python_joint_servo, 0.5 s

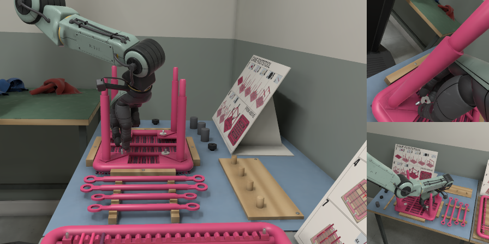R joints 19 30 47 23 -107 -142, 527 -89 67, 0 0 -100, -56 83 0, 12, tips 19 40 149, 31 70 150, 8 72 150, -13 51 69. Torso joints 826. Base. Camera 834 -947 372, -16 95 -27, 98 18 3
arm.servo_j([0.328, 0.525, 0.823, 0.394, -1.864, -2.481])
arm.gripper.move(0.012)
arm.move_thumb(0.019, 0.040, 0.149)
arm.move_index(0.031, 0.070, 0.150)
arm.move_middle(0.008, 0.072, 0.150)
arm.move_ring(-0.013, 0.051, 0.069)
torso.move(0.826)
base.move(0.000, 0.000, 0.000)

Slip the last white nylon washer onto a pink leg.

arm.servo_j([0.337, 0.537, 0.752, 0.383, -1.811, -2.512])
arm.gripper.move(0.000)
arm.move_thumb(0.019, 0.047, 0.147)
arm.move_index(0.030, 0.067, 0.149)
arm.move_middle(0.008, 0.068, 0.149)
